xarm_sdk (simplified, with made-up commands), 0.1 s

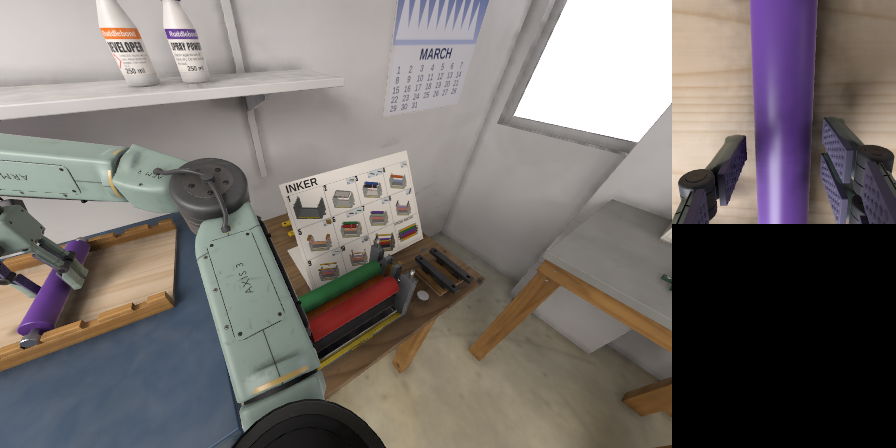R 624 418 1006, 0 0 -100, 21 -98 1, 52. Base. Head -15 39. Camera 238 -23 1354, 74 -21 -64, -27 -96 0
arm.set_servo_cartesian([624.3, 418.2, 1005.5, 179.7, -0.2, 11.9])
arm.set_gripper_position(365)
base.move(0.0, 0.0, 0.0)
head.move(-15.5, 39.5)

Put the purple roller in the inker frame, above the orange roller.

arm.set_servo_cartesian([624.2, 418.2, 1005.8, 180.1, -0.4, 11.9])
arm.set_gripper_position(82)
